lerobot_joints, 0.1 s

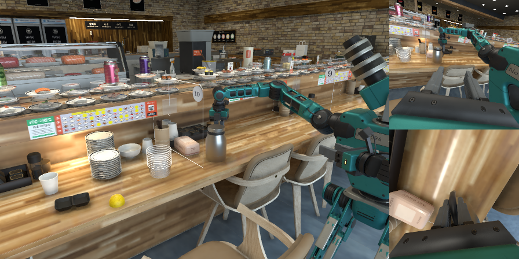R joints 32 112 -45 72 104 -89 -66, 223 -704 855, -11 -8 -99, -55 83 0, 20. L joints 84 42 -79 115 -19 40 -72, 326 -51 987, -34 -94 -9, -94 34 -2, 50. Torso joints 17. Camera 1142 335 1325, -56 -77 -32, -81 59 -1
{"right_j1.pos": 31.6, "right_j2.pos": 111.8, "right_j3.pos": -45.0, "right_j4.pos": 71.7, "right_j5.pos": 103.7, "right_j6.pos": -88.5, "right_j7.pos": -65.9, "right_grip.pos": 21, "left_j1.pos": 84.2, "left_j2.pos": 42.0, "left_j3.pos": -79.1, "left_j4.pos": 114.5, "left_j5.pos": -19.1, "left_j6.pos": 40.1, "left_j7.pos": -71.9, "left_grip.pos": 53, "t1.pos": 17.3}

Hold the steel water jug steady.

{"right_j1.pos": 32.2, "right_j2.pos": 113.7, "right_j3.pos": -46.4, "right_j4.pos": 75.3, "right_j5.pos": 105.7, "right_j6.pos": -88.5, "right_j7.pos": -55.2, "right_grip.pos": 0, "left_j1.pos": 84.9, "left_j2.pos": 38.7, "left_j3.pos": -83.3, "left_j4.pos": 116.4, "left_j5.pos": -20.8, "left_j6.pos": 31.0, "left_j7.pos": -72.1, "left_grip.pos": 53, "t1.pos": 16.4}
